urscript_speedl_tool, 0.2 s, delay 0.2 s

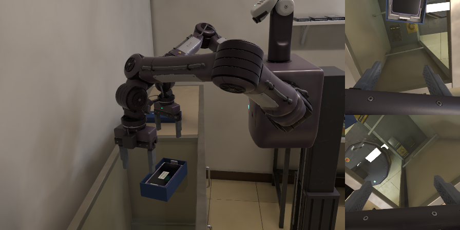R -43 507 1188, 1 100 0, -70 0 71, 110. L -119 441 785, 0 100 1, 92 0 -38, 74. Base. Camera 605, -2 35 94, 100 5 0

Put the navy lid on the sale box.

speedl(in_tool([-0.145, 0.252, 0.005, 0.03, 0.01, 0.67]), a=5) # right
rq_move(0) # right
speedl(in_tool([0.004, -0.002, -0.002, -0.01, -0.02, 0.00]), a=5) # left
rq_move(0) # left
set_base([0.000, 0.000, 0.00])
